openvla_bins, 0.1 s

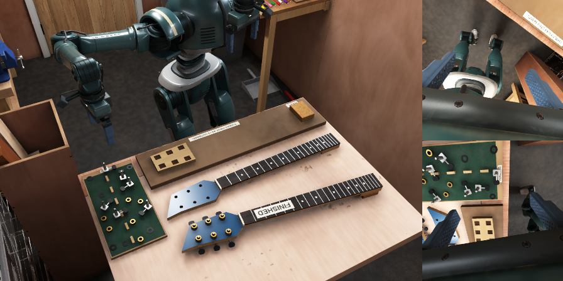R -328 -32 1250, 1 73 68, -59 -55 60, 110. L 106 -338 1429, 0 70 72, -71 51 -49, 110. Base. Camera 2036, 0 -70 -72

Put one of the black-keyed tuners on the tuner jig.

124 134 132 131 133 134 255 128 128 128 128 128 128 255 128 128 128
